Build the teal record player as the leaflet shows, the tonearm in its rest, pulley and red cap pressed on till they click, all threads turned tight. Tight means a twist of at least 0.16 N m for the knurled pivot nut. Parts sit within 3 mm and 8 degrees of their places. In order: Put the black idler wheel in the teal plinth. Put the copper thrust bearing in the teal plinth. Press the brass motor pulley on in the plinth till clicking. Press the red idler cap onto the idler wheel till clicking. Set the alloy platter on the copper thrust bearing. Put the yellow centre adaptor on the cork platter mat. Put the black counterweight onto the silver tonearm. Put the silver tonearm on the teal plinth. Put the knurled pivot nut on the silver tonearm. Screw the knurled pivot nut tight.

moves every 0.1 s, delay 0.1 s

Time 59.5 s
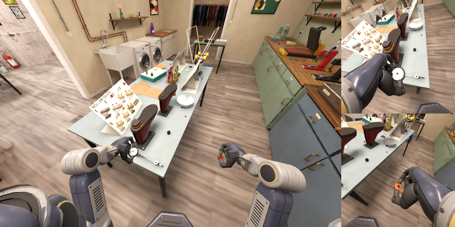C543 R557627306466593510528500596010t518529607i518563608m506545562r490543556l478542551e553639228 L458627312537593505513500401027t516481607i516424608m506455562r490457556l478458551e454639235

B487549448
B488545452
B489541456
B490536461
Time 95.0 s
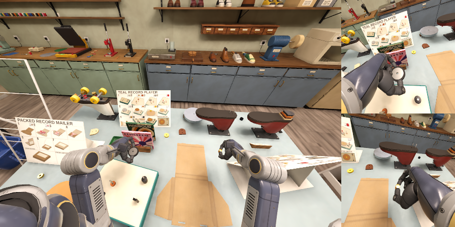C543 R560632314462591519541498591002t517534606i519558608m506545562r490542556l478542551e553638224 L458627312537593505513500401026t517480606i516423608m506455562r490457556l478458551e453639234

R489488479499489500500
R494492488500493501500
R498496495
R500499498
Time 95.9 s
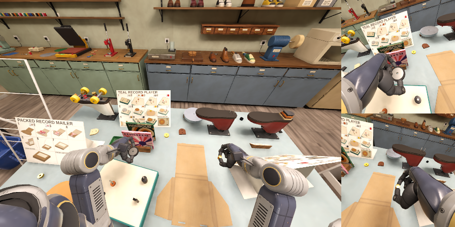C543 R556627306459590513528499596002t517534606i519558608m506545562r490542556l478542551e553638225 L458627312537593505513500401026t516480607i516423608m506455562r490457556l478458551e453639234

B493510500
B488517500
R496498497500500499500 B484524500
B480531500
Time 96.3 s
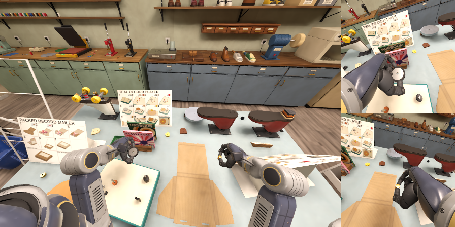C543 R555627305459590513528499596003t519534606i519558608m506545562r490543556l478542551e550638223 L457627311536593505513500401026t516481607i516424608m506455562r490457556l478458551e450638233

L497500499 B476537500
B473542499
B470546499
B467550500
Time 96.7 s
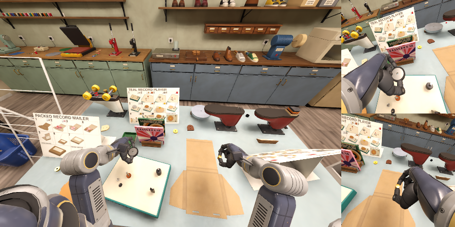C543 R556627306460591513528499596003t519534606i519558608m506545562r490543556l478542551e549638223 L458627312536593505514500401026t516481607i516424608m506455562r490457556l478458551e450639232

B464553500
R498499498 B463556499
B462558499
B462558500
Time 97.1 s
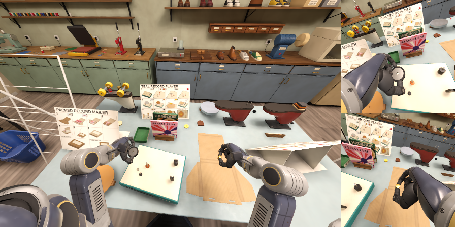C543 R556627306460591513528499596003t519534606i519558608m506545562r490543556l478542551e549638223 L458627312536593505513500401026t516481607i516424608m506455562r490457556l478458551e450639233

B462558500
B462557500
B463555499
B466552499
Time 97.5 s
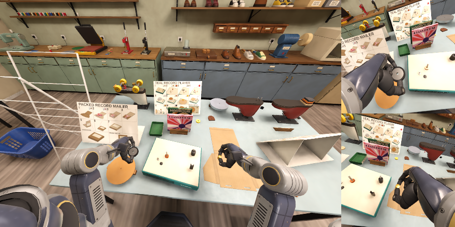C543 R556627306460591513528499596003t519534606i519558608m506545562r490543556l478542551e553638225 L458627312537593505513500401026t516481607i516424608m506455562r490457556l478458551e453639234

B468549500
B471545500
B474539500
B478534500
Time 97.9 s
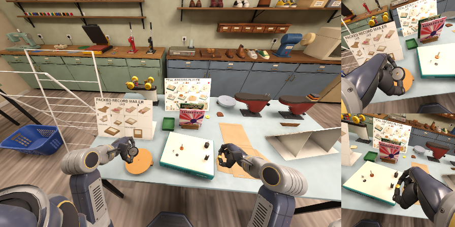C543 R556627306460591513528499596003t519534606i519558608m506545562r490543556l478542551e553638226 L458627312537593505513500401026t516481607i516424608m506455562r490457556l478458551e454639235

B482528500
B486521499
B490514500
B495507500
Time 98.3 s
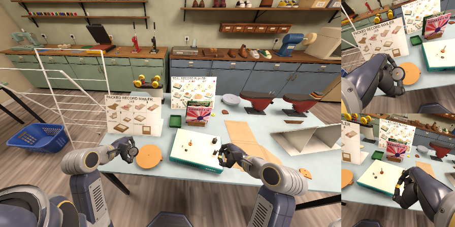C543 R556627306460591513528499596003t519534606i519558608m506545562r490543556l478542551e554638226 L458627312537593505513500401026t516481607i516424608m506455562r490457556l478458551e454639235

hold
hold
hold
hold
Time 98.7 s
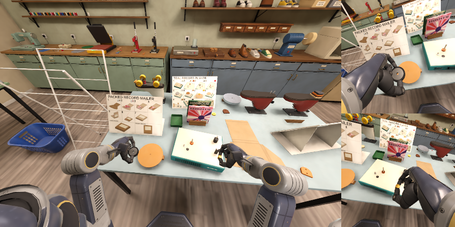C543 R556627306460591513528499596003t519534606i519558608m506545562r490543556l478542551e552638225 L458627312537593505513500401026t516481607i516424608m506455562r490457556l478458551e453639234

hold
hold
hold
hold
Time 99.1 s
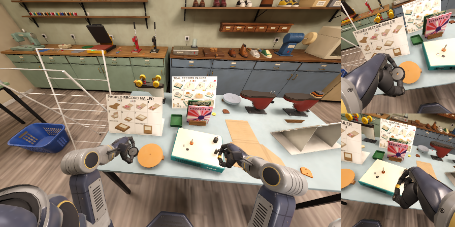C543 R556627306460591513528499596003t519534606i519558608m506545562r490543556l478542551e553638225 L458627312537593505513500401026t516481607i516424608m506455562r490457556l478458551e453639235

R493505508500503500500
R485510517500507500500
R478515525500510501500
R473519532500513501500
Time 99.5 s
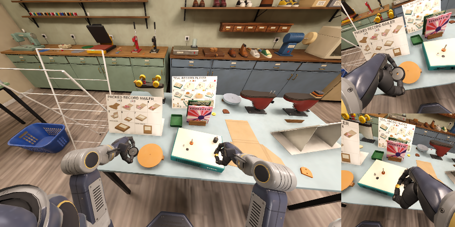C543 R551630311460591515535500594003t519534606i519558608m506545562r490543556l478542551e554638224 L458627312537593505513500401026t516481607i516424608m506455562r490457556l478458551e453639235

R470521535501514500500
R469522536501514500500
R469522536501515501500
R470522535501514501500t501507498i501491495
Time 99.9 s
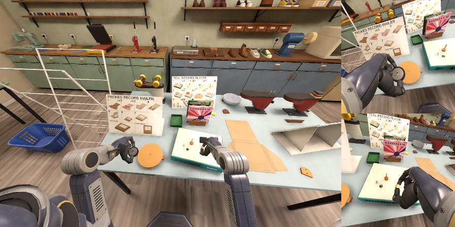C543 R539640327463590522553500585003t519534606i519558608m506545562r490543556l478542551e556639231 L458627312536593505513500401026t516481607i516424608m506455562r490457556l478458551e453639234

R475523530500512501500
R481525523500510501500
R489530512501506500500 Lt501493498i502510497
R496532504
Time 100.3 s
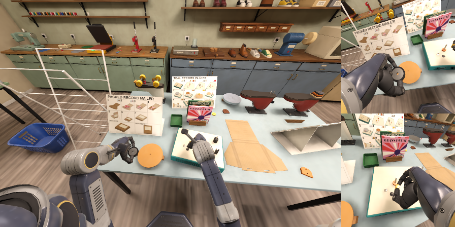C543 R529651339467590528566501575003t519533607i518557608m506545562r490543556l478542551e554639237 L458627312537593505513500401026t516481607i516424608m506455562r490457556l478458551e453639234

R500529500
R501522499
R501513499
hold
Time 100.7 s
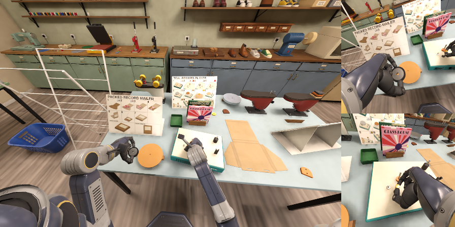C543 R528662340467590529567500574003t519534607i518557608m506545562r490543556l478542551e555639235 L458627312537593505513500401027t516481607i517425608m506455562r490457556l478458551e453639234

hold
hold
hold
R500501499500500501500
R500504499
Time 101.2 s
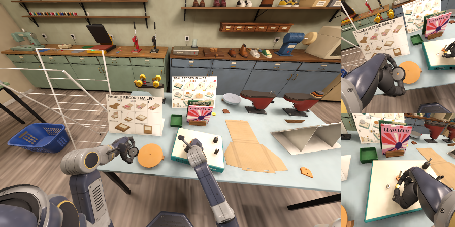C543 R528663340467590529567501574003t519533607i518557608m506545562r490543556l478542551e555639234 L458627312537593505513500401027t516481607i517425608m506455562r490457556l478458551e453639234

R500505499501500501500
R500505498
R501505498
R500505499
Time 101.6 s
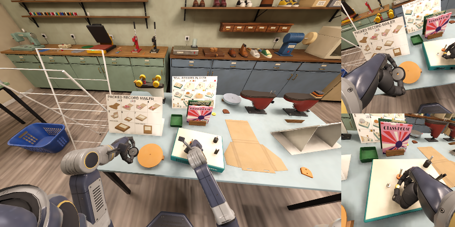C543 R528666340466589530567501574003t519533607i518557608m506545562r490543556l478542551e556639233 L458627312537593505513500401027t516481607i517425608m506455562r490457556l478458551e453639234

R500505499
R500505499
R500505499
R500505499
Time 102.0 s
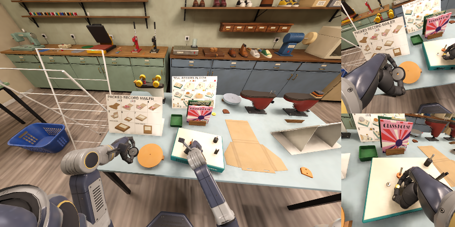C543 R528668340466589530567501574003t519533607i518557608m506545562r490543556l478542551e556639232 L458627312537593505513500401027t516481607i517425608m506455562r490457556l478458551e453639234

hold
hold
hold
R500501499t500510495i502490494m500500501
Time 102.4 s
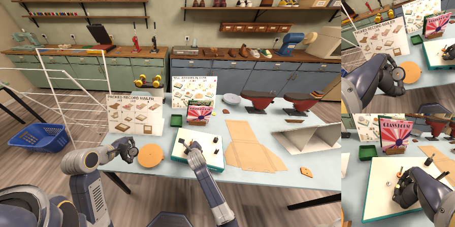C543 R528669340466589530567501574003t519533607i518557608m506545562r490543556l478542551e556639232 L458627312537593505513500401027t516481607i517425608m506455562r490457556l478458551e453639234

R500502499t501517491i504484489r500500501l500500501
R500505499t502521488i505481486
R500507499r499500500l501500500
R500510499t502522487i505480486l500500499
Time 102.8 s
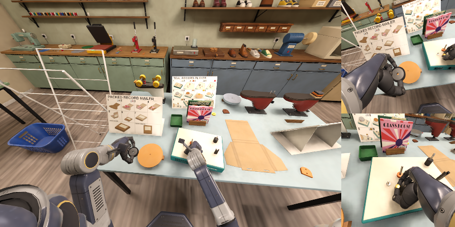C543 R528669341466589531567500574003t519534607i518557608m506545563r490543557l478542552e556639233 L458627312537593505513500401027t516481607i517425608m506455562r490457556l478458551e453639235

R500512499m500500499
R500513499t502521488
R500513499t501522487
hold
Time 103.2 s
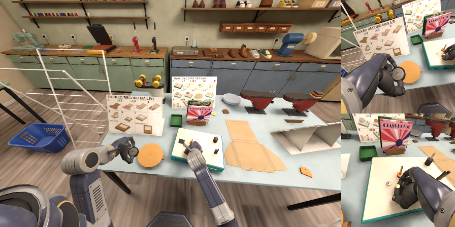C543 R528669341465588532567500574003t519533606i518557607m506545562r489543556l478542551e556639233 L458627312537593505513500401027t516481607i517425608m506455562r490457556l478458551e453639235

hold
R500510498
R500506498
R499502498
R499499498
R499497499
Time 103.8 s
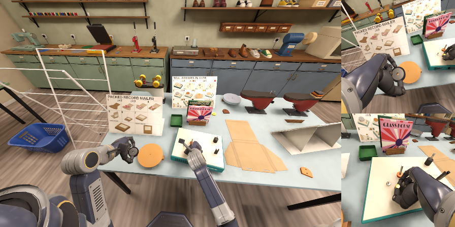C543 R528669340466589530567500574003t519533607i518557608m506545562r489543556l478542551e556639232 L458627312537593505513500401027t516481607i517425608m506455562r490457556l478458551e453639234

R499496499
hold
hold
R500499499500500500500
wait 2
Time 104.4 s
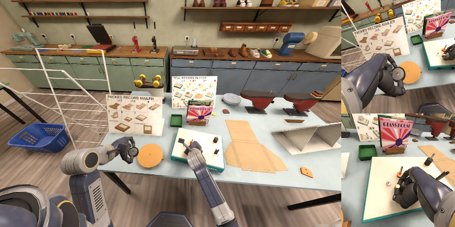C543 R528669340466589530567501574002t518534607i518558609m506545562r489543556l478542551e556639232 L458627312537593505513500401027t516481607i517425608m506455562r490457556l478458551e453639234

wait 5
Rt502521487r500500499
Rt501511494i502489494
Rt500499500i500499500r500500501
Rt500498500i500502500r500500501
Rt500497501i500503500
Rt500496500i499504500
Rt500496500i499504500
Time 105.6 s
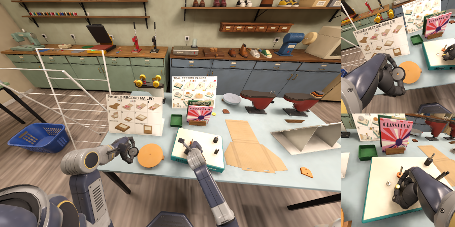C543 R528669340466589530567501574007t518531608i518561609m506545562r490543557l478542551e556639233 L458627312537593505513500401027t516481607i517425608m506455562r490457556l478458551e453639234

Rt500499499i500504499m500499503r500500502l501499502
Ri500502499m500498507r500498503l500499503
R500494499m500499508r500499503l501497504
R500483499m500499507r501497504l501499505
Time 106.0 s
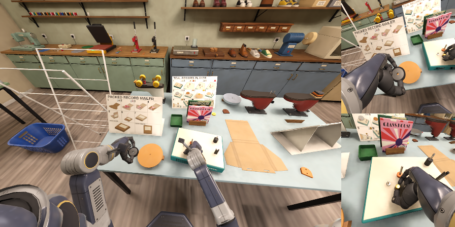C543 R528668340466589529567501574009t518530607i518564608m506543569r490541559l478540554e556639233 L458627312537593505513500401027t516481607i517425608m506455562r490457556l478458551e453639234

R500471499t499501500m500500505r501498504 L507502502500501500500
R500464499t499499500i500501500l501500503 L517505508499502500500
R503460496500499500500t499491500i499509500r500500502l500500502 L529509514498504500500
R507460491500497500500t497487500i498513499r500500502l500500502 L539511519498505499500
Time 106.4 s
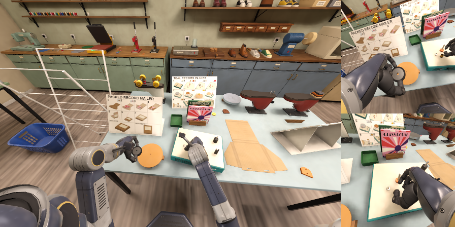C543 R528655340466589530567501574009t517530607i518565608m506543573r491539563l479539558e555639236 L463629315537593503511499401027t516481607i517425608m506455562r490457556l478458551e453639235

R514465482500494499500m500500501 L545513522498506499500
R522472473500490499500t499494500 L547514523498506499500
R528478467500488499500i500502500r499501501 L548514523497506499500
R529479464500487499500t501499500 L548514522497506499500
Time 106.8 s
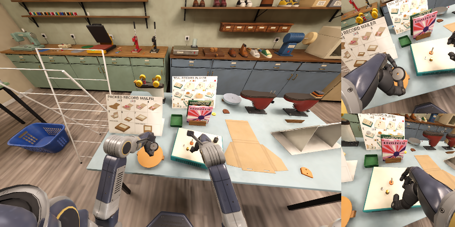C543 R536641331464590526558500581028t515517607i516577607m506543574r491539565l479539559e555639233 L482635324538592496502495400027t516481607i517425608m506455562r490457556l478458551e447639243

R528480464499487499500 L547514523498507499500
R528480465499487499500 L546514524498507499500
R527480466499487499500 L546514524498506498500
R526481468499488498500 L547514523498506498500
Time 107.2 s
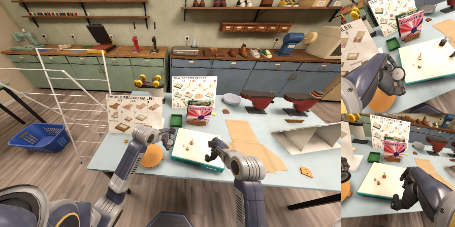C543 R548632315461590518542500591029t516517607i516577607m506543574r490540566l479539559e555638224 L503642335538592487491490401027t516481607i517425608m506455562r490457556l478458551e445637259

R521485473499490499500 L544515521498506499500
R515489480499493499500 L538517519498505499500
R509494488500496500500 L526522514499503499500
R503497495500498500500 L514528507
